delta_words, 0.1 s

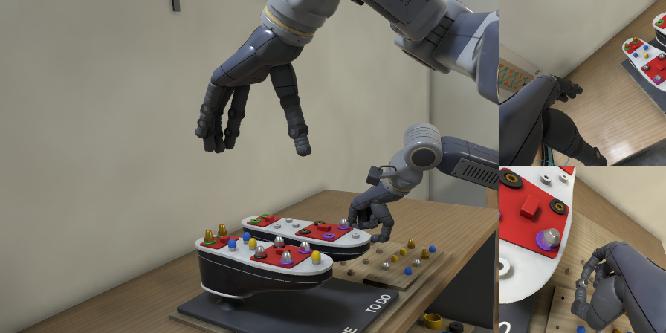R 221 385 1016, 1 100 1, -61 0 79, 4, tips 18 33 106, 19 59 108, 6 44 66, -10 40 59, -21 40 53. L 8 101 619, 0 100 0, 77 0 -64, 96, tips 15 12 123, 21 -106 124, 4 -106 125, -13 -107 122, -28 -104 102. Base. Camera 482, -1 20 98, 100 6 0

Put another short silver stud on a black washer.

R left 30 up 46 near 12 ccw 6 close 4t501507497i501492496m500500499r500501499l500501499 L right 0 tipaway 0 B500500500
